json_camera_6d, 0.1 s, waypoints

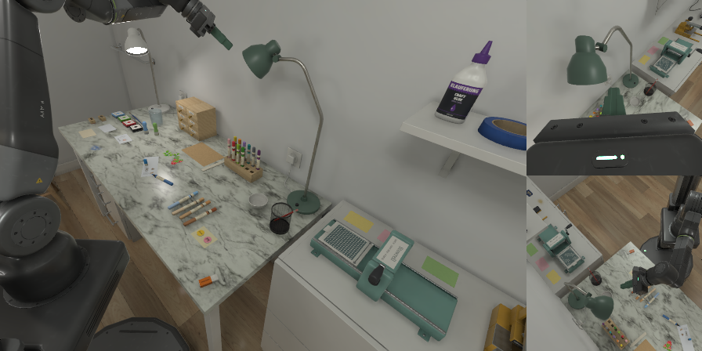R -112 -416 809, 69 50 52, 6 67 -74, 0. Camera 774, 7 -80 -60
{"arm": {"position": [-0.112, -0.416, 0.809], "rotation": [0.717, -0.544, -0.436, 0.064, 0.674, -0.736], "gripper": 0.000}}

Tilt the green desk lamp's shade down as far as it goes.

{"arm": {"position": [-0.101, -0.485, 0.869], "rotation": [0.693, -0.593, -0.410, 0.161, 0.682, -0.713], "gripper": 0.000}}
